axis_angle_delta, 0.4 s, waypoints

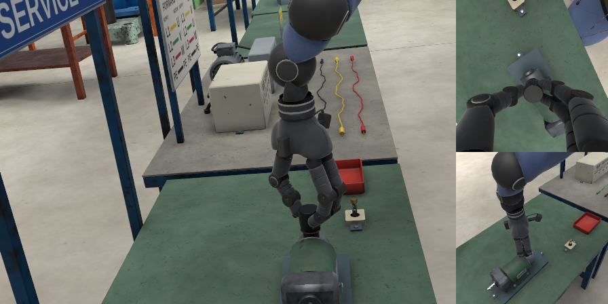R 809 40 145, 0 -1 -100, -81 59 0, 24, tips 0 -24 175, 15 22 178, -15 24 177. Base. Camera 732 1033 667, 19 -91 -37, -98 -14 -14

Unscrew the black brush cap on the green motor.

position: 0.1 0.3 0.1; rotation: 0.01 0.01 1.00 47.5; gripper: 0.9; thumb: 0.0 2.1 -0.9; index: 0.0 -1.9 -0.7; middle: 0.0 -1.6 -0.5
base: 0.0 0.0 0.0
